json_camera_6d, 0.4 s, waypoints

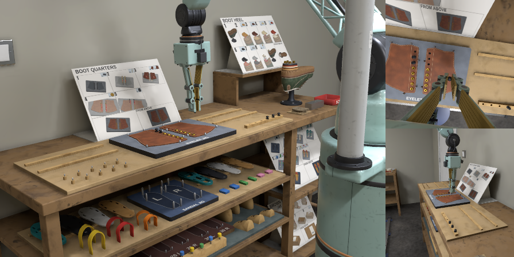R 6 -89 1737, 4 96 26, 72 -21 66, 11. Camera 477, -2 -97 -26
{"arm": {"position": [0.006, -0.089, 1.737], "rotation": [-0.696, -0.160, 0.700, 0.717, -0.212, 0.664], "gripper": 0.011}}

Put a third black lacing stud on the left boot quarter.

{"arm": {"position": [-0.113, -0.064, 1.702], "rotation": [-0.696, -0.169, 0.698, 0.717, -0.199, 0.668], "gripper": 0.007}}
